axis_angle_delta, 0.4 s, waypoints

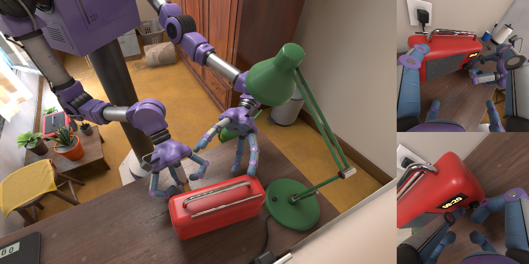R 644 -363 75, 65 -38 -66, -56 33 -75, 20, tips 0 -5 181, 34 0 132, 0 34 132, -34 0 132. L 694 -229 128, -6 -91 -40, -38 -35 86, 195, tips 0 110 179, 109 0 179, 0 -110 179, -110 0 179. Camera 809 -563 650, -33 57 -75, 88 47 -3

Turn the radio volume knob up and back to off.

right position: 0.2 2.2 1.3; rotation: 0.14 0.99 -0.07 0.9; gripper: 1.3; thumb: 0.0 0.6 -0.3; index: 0.0 0.0 0.0; middle: 0.0 0.0 0.1; ring: 0.0 0.0 0.0
left position: -0.6 0.2 -1.0; rotation: 0.34 0.94 -0.03 3.8; thumb: 0.0 0.0 0.0; index: -1.7 -1.7 0.5; middle: 0.0 0.0 0.0
